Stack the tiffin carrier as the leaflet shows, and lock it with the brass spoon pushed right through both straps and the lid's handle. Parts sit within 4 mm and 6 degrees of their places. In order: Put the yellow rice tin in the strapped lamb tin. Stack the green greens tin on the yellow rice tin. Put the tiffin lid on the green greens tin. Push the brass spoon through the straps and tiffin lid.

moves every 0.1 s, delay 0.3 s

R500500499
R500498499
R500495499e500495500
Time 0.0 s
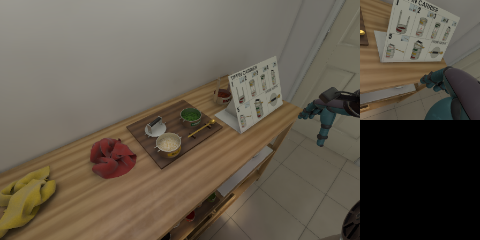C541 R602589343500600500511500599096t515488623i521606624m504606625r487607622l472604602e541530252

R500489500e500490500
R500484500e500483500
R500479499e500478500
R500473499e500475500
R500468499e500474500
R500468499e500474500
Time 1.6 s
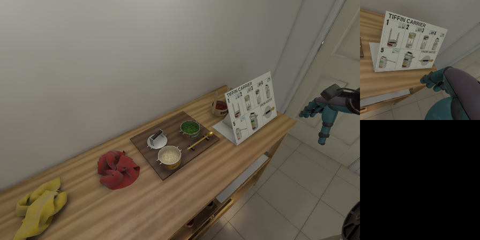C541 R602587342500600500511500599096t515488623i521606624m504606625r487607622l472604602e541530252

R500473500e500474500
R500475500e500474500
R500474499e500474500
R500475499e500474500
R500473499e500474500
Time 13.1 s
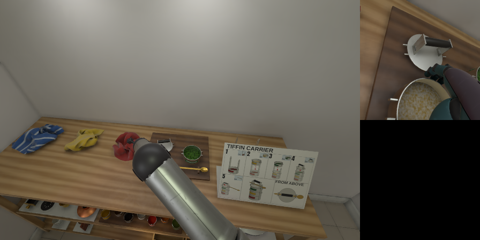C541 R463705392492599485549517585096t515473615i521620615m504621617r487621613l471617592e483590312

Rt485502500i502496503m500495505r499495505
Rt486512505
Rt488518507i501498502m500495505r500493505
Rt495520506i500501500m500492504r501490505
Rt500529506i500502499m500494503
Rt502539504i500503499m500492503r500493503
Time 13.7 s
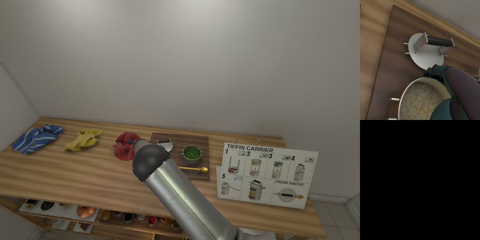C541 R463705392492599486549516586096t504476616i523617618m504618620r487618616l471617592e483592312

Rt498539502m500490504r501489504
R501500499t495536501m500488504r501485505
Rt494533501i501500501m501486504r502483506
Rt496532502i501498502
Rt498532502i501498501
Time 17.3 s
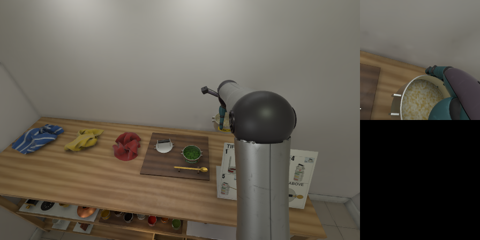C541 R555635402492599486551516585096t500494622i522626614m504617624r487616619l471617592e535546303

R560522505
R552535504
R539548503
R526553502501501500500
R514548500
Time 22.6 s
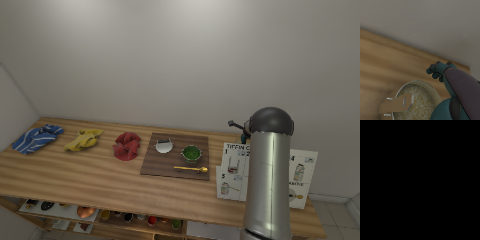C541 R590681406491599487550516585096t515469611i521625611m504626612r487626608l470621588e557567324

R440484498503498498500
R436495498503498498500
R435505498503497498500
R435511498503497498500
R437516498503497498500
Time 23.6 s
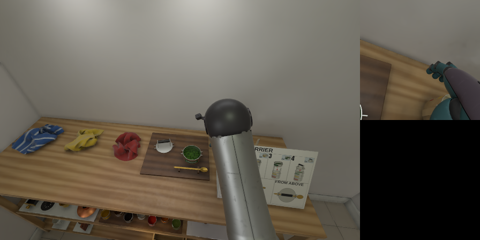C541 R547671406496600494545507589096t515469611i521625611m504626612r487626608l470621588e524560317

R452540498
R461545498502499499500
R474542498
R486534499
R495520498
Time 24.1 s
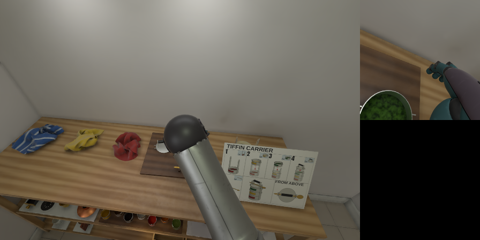C541 R522684405500600499542501591096t515469611i521625611m504626612r487626608l470621588e502571316

R499509498
hold
hold
hold
hold
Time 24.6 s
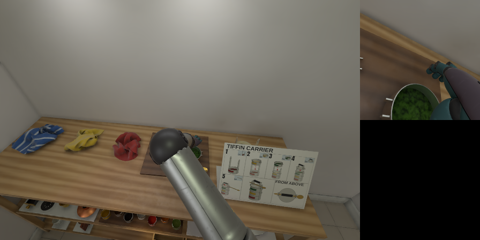C541 R515697405500600500542500591096t515469611i521625611m504626612r487626608l470621588e494582318

hold
R502499500
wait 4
R500506498501499500500t500504503i500496504m500495504r500495504l501495505
R500513498
R500518498i500495504m500495504r500495504
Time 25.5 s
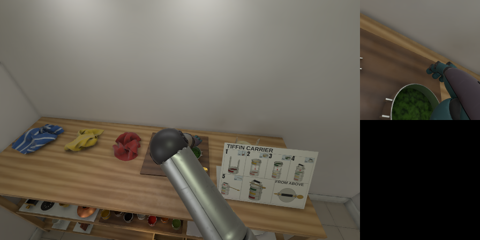C541 R515697405500600500542500591096t515469611i521625611m504626612r487626608l470621588e494583318

R500517499i500495503m500496503r500496503l501498502
R501511499t500501501
R501505499i500499500m501500500
Rt500504502i500496502m500498501
Rt500501501i500500501m500500501
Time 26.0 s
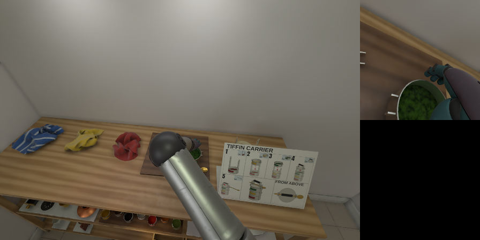C541 R515703405500600500541500591096t515473614i521619616m504619617r488620614l472616593e493587319

Rt500504502i500498501m500498501
Rt492502501i501499502m500495505r499495505
Rt484507502i502501500r499494505
Rt486516505m500494505r500493505
Rt490515504i501504498m500495503r501493503
Rt498520505
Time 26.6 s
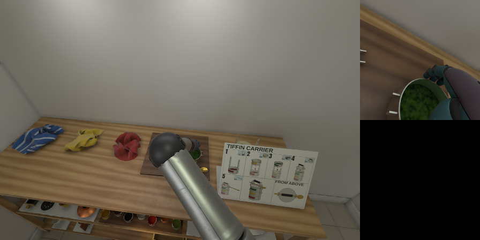C541 R515704405500600500541500591096t513477617i521616618m504617619r487618615l472616594e493588319

Rt500526505m500496502r500496501
Rt500531505i500502499m500494502r500494502
Rm499490503r500489504
Ri500502499m499484503r501486505
Rm499484503
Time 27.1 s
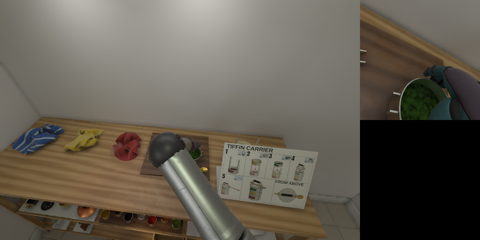C541 R515704405500600500541500591096t499492621i523620617m504614624r487613620l472616594e493588319

hold
hold
R502488499
R503475499
R508455499
R514442499
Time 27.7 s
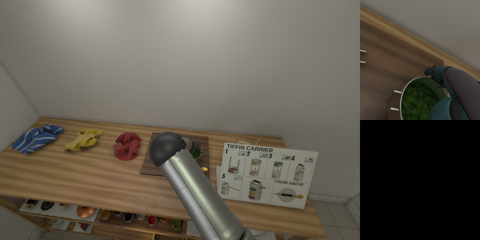C541 R515703405500600500541500591096t499494622i523623615m504615624r486614619l472616594e493588320

R523436499
R532437500
R540442500
R547448500
R553455499
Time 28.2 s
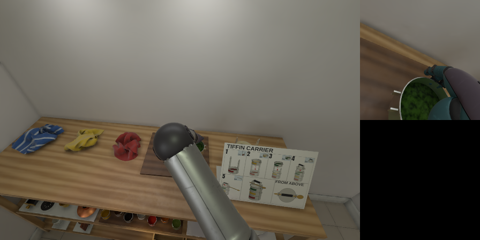C541 R519686405500600501542500591096t500494622i523623615m503615624r486614619l472616594e499574315

R558461499500501500500
R562466499
R564470500
R566474499
R567477500
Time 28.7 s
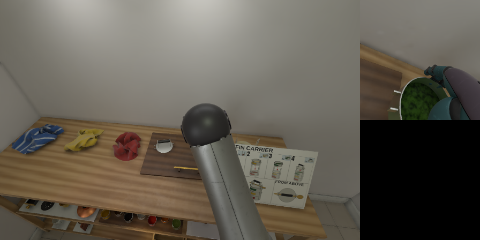C541 R541664405500600500542500591096t500494622i523623615m503615624r486614619l472616594e520556311

R568480499500501500500
R568483500
R568491499
R564499499
R550511499
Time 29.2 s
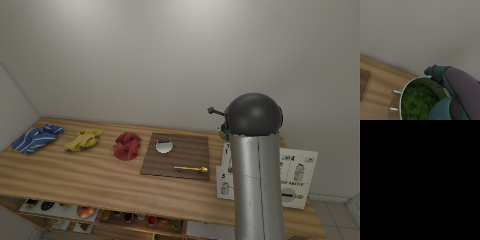C541 R566655406500600500542500591096t500494622i523623615m503615624r486614619l472616594e538551310

R532518499
R514515499
hold
hold
hold
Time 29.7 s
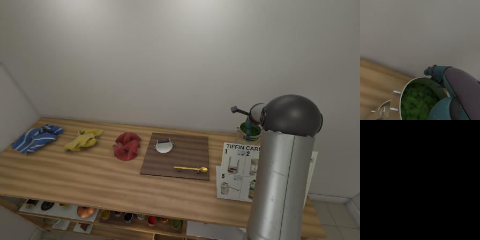C541 R590656406499600500543500590096t500494622i523623615m503615624r486614619l472616594e555554312

hold
hold
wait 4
R499504499500499501500
R498511499500499502500
R498520499
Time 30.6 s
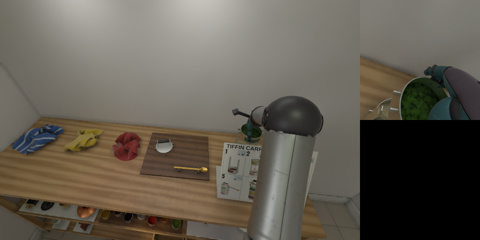C541 R591658406500600500543500590096t500494622i523623615m503615624r486614619l472616594e556555313

R499526499
R500531498
R500535498
R500538498
R499539498
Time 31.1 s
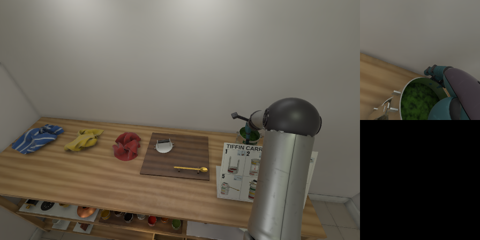C541 R591665406498600500542501591096t500494622i523623615m503615624r486614619l472616594e558557315

R499531499
R500521499
R500510499
R500504498
hold
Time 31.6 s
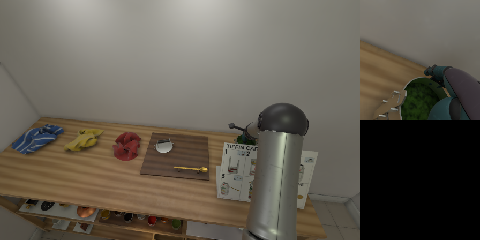C541 R590681406498600500542501591096t500494622i523623615m503615624r486614619l472616594e560565321

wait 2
Rt499520503i500501499m500489502r501491503
Rt500507502i500501500m500496501r500497501
R500500499t500499499i500501499m500501499r500501499l500501499
Rt500496498i500502498m500503498r500503498l500503497
Rt499495497i500504496m500505497r500504497
Rt508482491i499510491m500511490r501517487l498506493
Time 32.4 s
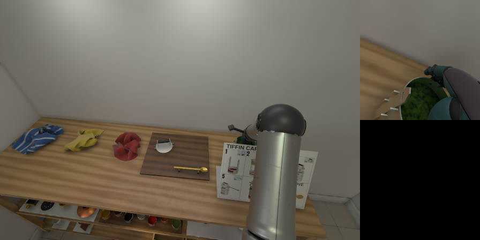C541 R591683406498600500542501591096t500494622i523624615m503616624r486615619l472616594e560567323

Rt510480491i499503495m500507491r501511490l499505495
Rt511483493i499503496m501505493r501505494
Rt510492496i499500498l500502498
Rt506497497i499499499m500500499
Rt502498498
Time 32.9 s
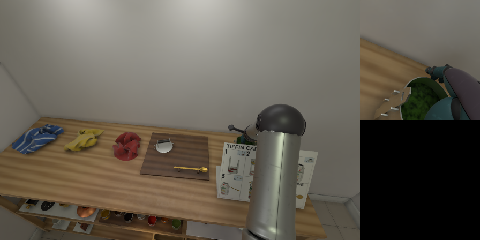C541 R590683406498600500542501591096t506478615i522628612m503625615r487628609l471620590e561567323

Rt501499499m500499500
hold
hold
R499486499t500507505i500488509m500488509r501488509l501489510
R496472499500499500500t500512508
R486456501500498500500i500487509m500488509r500487509l501489509
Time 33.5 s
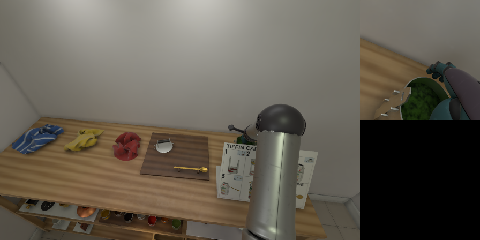C541 R590683406498600500542501591096t515468611i521625611m504625613r487627608l471622588e560567323

R474451503500496500500t500507504i500487507m500487506r500487506l501490508
R459456506500494500500i500487506m500487504r500487504l501490507
R448466508500492500500t500503501i500487504m500487502r500488503l500490506
R440480509500491500500t500506503i500490501m500489500r500489501l500493504
R436491509500491500500t500508504i500487500m500488500r500487500l500495503
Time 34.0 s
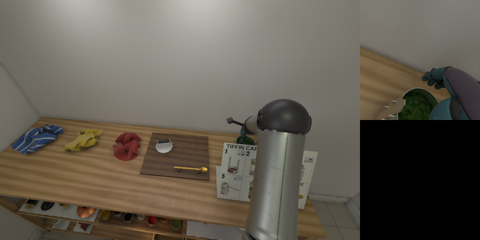C541 R585669407498600500540501592096t515480619i521609623m504609624r487609620l472607600e557560318

R434500509500491500500t500510504i500489500m500488500r500488500
R434505509500490500500t500510502i500490500m500489500r500489500l500493503
R435509509500490499500t500510501i500495500m500495500r500495500l500490503
R436511509500489499500t500513500i500497500m500497500r500497500l500495502
R435513509500489500500t500513500l500496500
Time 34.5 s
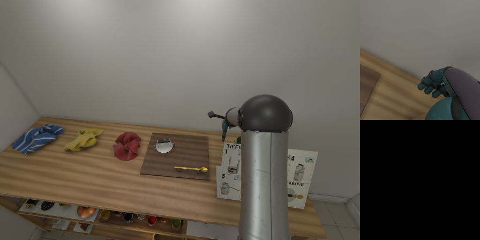C541 R559663411498600500527501596084t515490624i521589625m504589625r488590621l472596607e544556315

R436513510501489500500t500504501i500497500m500498500l500500499
R436513509501489500500t500514501i500491500m500495500
R436513509501489500500t500505500i500498500m500499500
R436513509500489500500t501515499i500495500m500498500
R437513509500490500500t500497499i500505500m500503500e477521510
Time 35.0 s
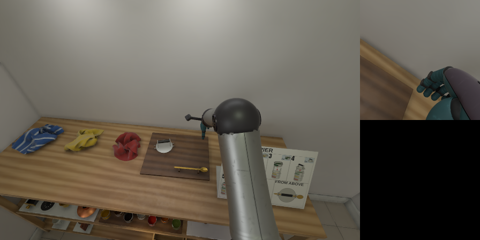C541 R531668415499600500512500599064t515505625i521583625m504584625r488585622l473586609e532560319

R437515509500490500500m500502500
R438517509501491500500
R438520509501492500500
R439522509501493500500
R443528508500493500500
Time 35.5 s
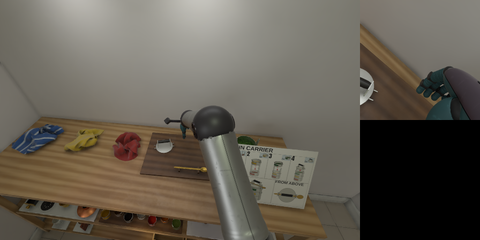C541 R503675420500600499496501600058t515511624i521583626m504584625r488585622l473587609e521568322

R449532507500494500500
R463533505
R478529502
R491518500
R498508499
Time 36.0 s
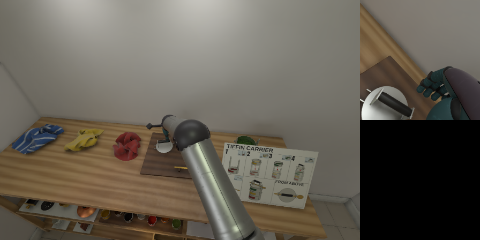C541 R479686424500600499486501599060t515509624i521584625m504584625r488585622l473587609e509583327

hold
hold
R501499499
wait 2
R502498499
hold
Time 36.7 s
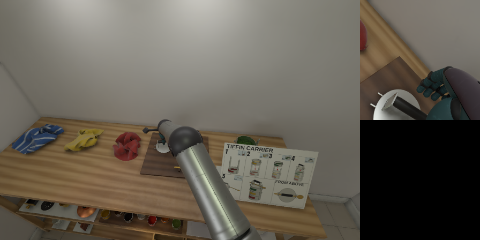C541 R475693424500600500485500599060t515509624i521584625m504584625r488585622l473587609e505591328

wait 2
R501507499t500506500i500495500m500495500r500495500l500494500
R500514498
R500520498i500495500m500495500r500495500l500495500
R500518498t500504500i500496500m500496500r500495500l500497500
R501512499t500504500m500499500
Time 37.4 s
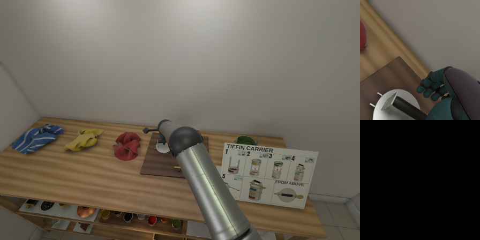C541 R475694425500600500485500599055t515512624i521582626m504582625r488583622l473583609e505591328

Rt500502500m500498500
Rt500505500i500496500m500498500
Rt500499500i500499500m499500500
Rt500499500m500499500
Rt501507500i500495500m500495500r500494500
